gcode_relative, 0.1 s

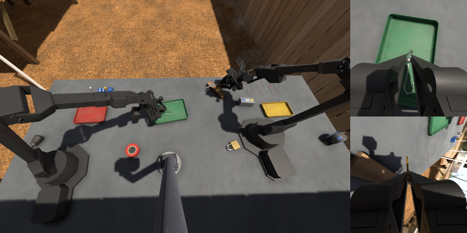R 355 -321 939, 31 68 -67, 8 68 73, 1. L 267 -13 912, 13 -57 -81, -98 -17 -4, 8. Camera -96 -10 1509, 46 -7 -88, -16 -99 0

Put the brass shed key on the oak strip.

T1 G91 G1 X2.4 Y-8.3 Z-3.0 A-0.8 B0.8 C0.0 S0.0
T2 G91 G1 X0.9 Y0.7 Z-5.9 A0.5 B0.3 C0.1 S0.0
